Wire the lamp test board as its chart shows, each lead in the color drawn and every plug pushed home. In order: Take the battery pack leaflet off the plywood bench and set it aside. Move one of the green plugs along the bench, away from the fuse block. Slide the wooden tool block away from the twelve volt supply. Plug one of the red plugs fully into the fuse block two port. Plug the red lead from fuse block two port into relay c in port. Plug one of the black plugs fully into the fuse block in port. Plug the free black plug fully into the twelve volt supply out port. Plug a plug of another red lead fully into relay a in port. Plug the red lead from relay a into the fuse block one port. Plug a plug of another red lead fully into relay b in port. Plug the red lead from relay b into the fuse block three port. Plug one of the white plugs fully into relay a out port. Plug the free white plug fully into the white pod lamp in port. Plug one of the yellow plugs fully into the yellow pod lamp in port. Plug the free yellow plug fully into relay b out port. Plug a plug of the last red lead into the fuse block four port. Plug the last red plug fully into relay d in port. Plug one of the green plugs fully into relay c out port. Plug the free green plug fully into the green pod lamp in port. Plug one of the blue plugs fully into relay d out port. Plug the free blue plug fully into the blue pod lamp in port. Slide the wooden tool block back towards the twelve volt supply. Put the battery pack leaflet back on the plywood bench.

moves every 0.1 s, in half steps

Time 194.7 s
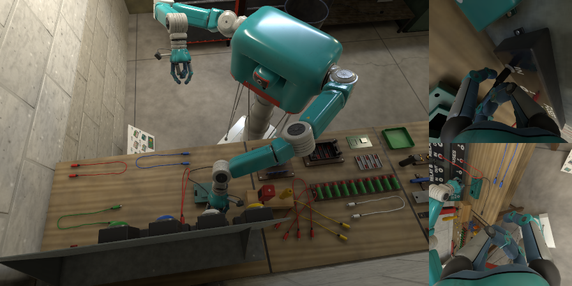C566 R470684402505577437534558574000t500522580i515500623m500493598r485500623e444672498 L505734273492579439529444423000t500478580i517500623m500507598r483500623e574669327

L502500510496510499500
L502500510497508500500
hold
L501498501500502500500
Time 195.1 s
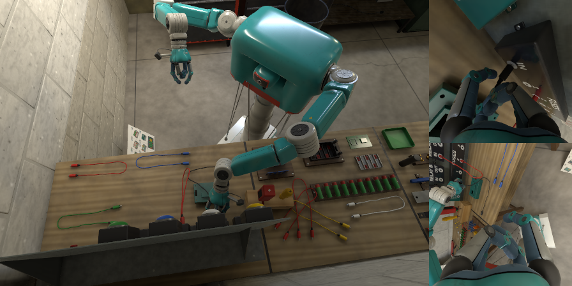C566 R470684402505577437534558574000t500522580i515500623m500493598r485500623e444672498 L505735275489578438525442423000t500478580i517500623m500508597r483500623e576667326

hold
hold
L501496501i492500500r509500500
Li481500489r519500489
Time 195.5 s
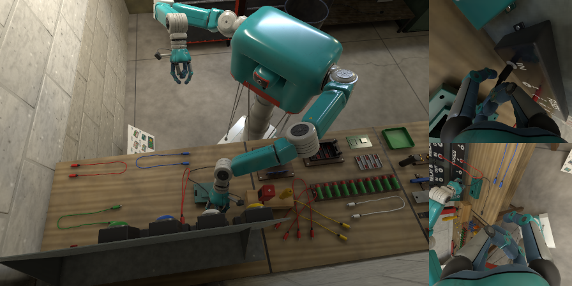C566 R470684402505577437534558574000t500522580i515500623m500493598r485500623e444672498 L505735275488578438524442422000t500478580i516500623m500507598r484500623e576667326

Li481500489r519500489
Li482500488r518500488
Li483500488r517500488
hold
hold
Lr517500488
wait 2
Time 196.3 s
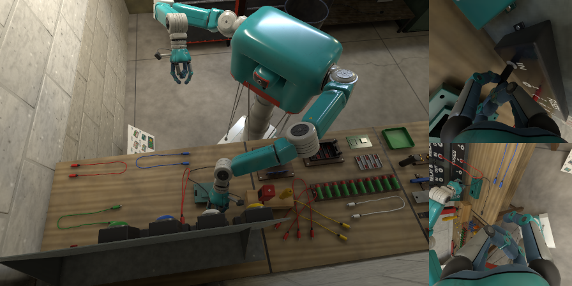C566 R470684402505577437534558574000t500522580i515500623m500492598r485500623e444672498 L505735275488578438524442422000t500478580i508500620m500508598r493500620e576667326

hold
hold
L501500499
L500502494499500501500
L501502490496500507500
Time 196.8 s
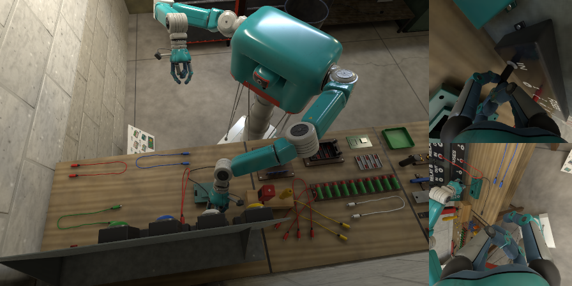C566 R470684402505577437534558574000t500522580i515500623m500493598r485500623e444672498 L504735275488578438525442422000t500478580i508500620m500508598r493500620e576668326

L506500489496500516500
L508498486497498523500
L508496486496498527500
L508498486495500528500
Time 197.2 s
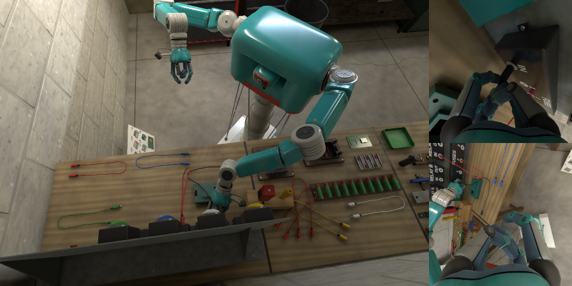C566 R470684402505577437534558574000t500522580i515500623m500493598r485500623e444672498 L504736274477574436533444424000t500478580i508500619m500508597r493500619e581666322

L507498490496500527500
hold
L506496491499498507500
hold
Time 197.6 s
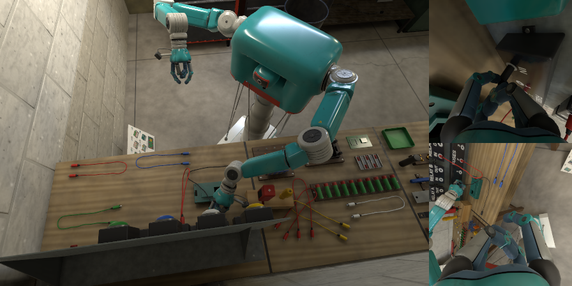C566 R470684402505577437534558574000t500522580i515500623m500493598r485500623e444672498 L504736273468569435540448425000t500478580i508500619m500508598r493500619e585665320

hold
L506498489499500493500
L505496486500500486500e485498510
L505496483501498482500e480498514
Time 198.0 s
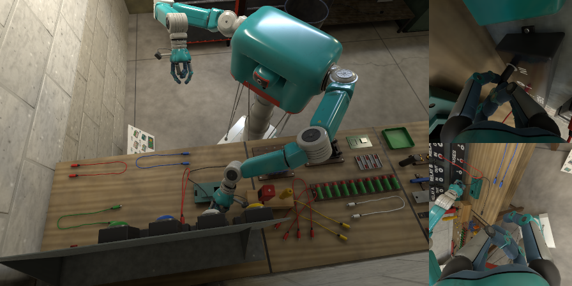C566 R470684402505577437534558574000t500522580i515500623m500493598r485500623e444672498 L505736273471571436537446424000t500478580i508500619m500508597r493500619e583665321

L507496482501498479500
L507496482503498477500
L507496479501498479500
L507496479500498480500
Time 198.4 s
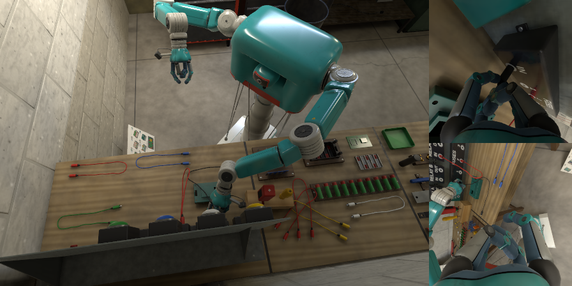C566 R470684402505577437534559574000t500522580i515500623m500492598r485500623e444672498 L504736273482576438529443423000t500478580i508500619m500508598r493500619e578667324

L508496480500498483500
L510496479499498493500
L508496480496498504500
L507496487497498506500
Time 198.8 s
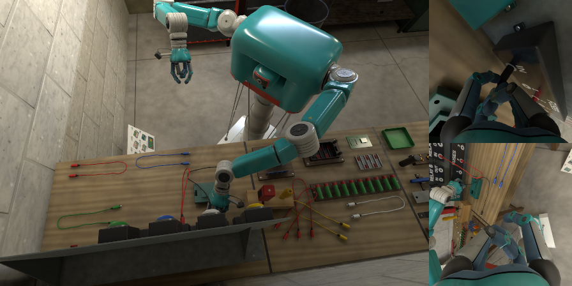C566 R470684402505577437534559574000t500522580i515500623m500493598r485500623e444672498 L504736273485577438526442423000t500478580i508500619m500508598r494500618e576668325

L506496491
L504496493
hold
hold
Li509500500r491500500
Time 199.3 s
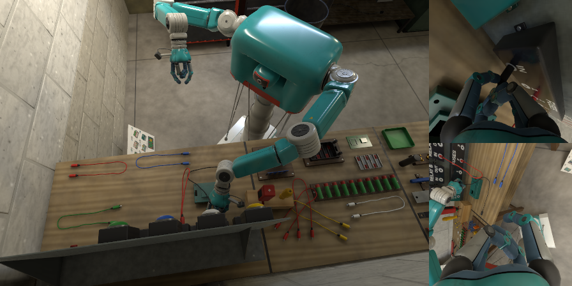C566 R470684402505577437534558574000t500522580i515500623m500492598r485500623e444672498 L504736273485577438527442423000t500478580i508500619m500508597r494500619e577667325

hold
Li509500499r491500499
Li509500499r491500499
L501498499i504500501r495500502
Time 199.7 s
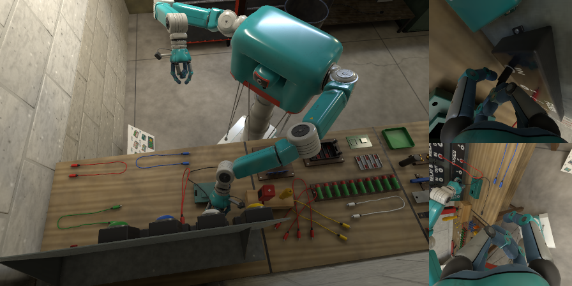C566 R470684402505577437534558574000t500522580i515500623m500493598r485500623e444672498 L505735272485576437527442423000t500478580i516500618m500507598r486500618e577667325

Li499500503r500500503
Li494500502r505500502
Li495500502r504500502
Li498500502r502500503
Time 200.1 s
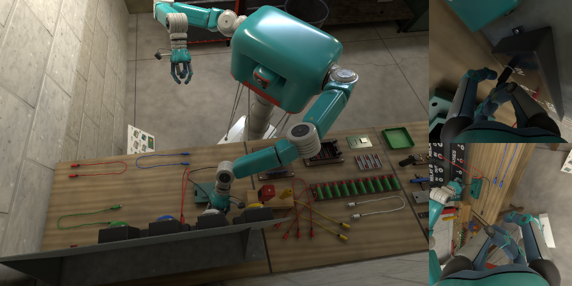C566 R470684402505577437534558574000t500522580i515500623m500493598r485500623e444672498 L505735272485577437527442423000t500478580i515500621m500508597r485500620e577667325

Lr500500503
Lm500509490
hold
L503496503
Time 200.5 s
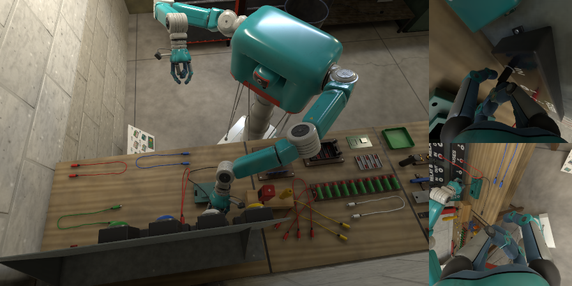C566 R470684402505577437534558574000t500522580i515500623m500493598r485500623e444672498 L505735272485577437527442423000t500478580i516500623m500508598r485500623e577667325

L503484517
L505468535
L509446554500502500500
L516430563499506499500
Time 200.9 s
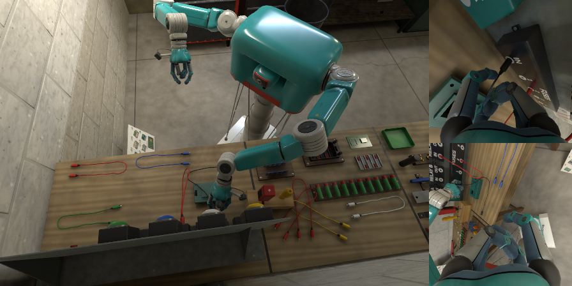C566 R470684401505577437534558574000t500522580i515500623m500493598r485500623e444672498 L506730279485576437527442423000t500478580i516500623m500508598r485500623e579660324

L522422569500510497500
L526418568500512497500
L530416566500512497500e540422505
L536418566501512496500e543424508
